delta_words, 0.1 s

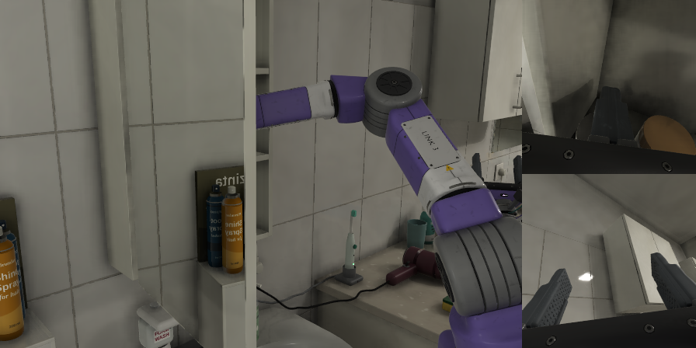R 621 252 1239, 10 -81 58, 99 4 -12, 94. L -255 154 965, -82 25 51, 53 0 85, 0. Camera 1530, 0 23 97, 100 0 0

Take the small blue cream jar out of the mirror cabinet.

R right 0 L right 7 up 1 near 6 tipaway 0
